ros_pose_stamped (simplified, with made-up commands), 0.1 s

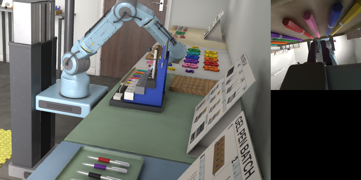R 417 30 44, -73 0 -69, 0 -100 0, 13. Base. Camera 667 -1573 494, -17 93 -31, 97 21 9
pose: {position: {x: 0.4169, y: 0.0300, z: 0.0442}, orientation: {x: 0.918, y: 0.002, z: -0.397, w: 0.000}}
gripper: {position: 0.0134}
base: {forward: 0.0000, left: 0.0000, turn_left: 0.000}

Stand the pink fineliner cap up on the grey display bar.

pose: {position: {x: 0.4169, y: 0.0301, z: 0.0412}, orientation: {x: 0.918, y: 0.002, z: -0.397, w: 0.000}}
base: {forward: 0.0000, left: -0.0002, turn_left: 0.000}
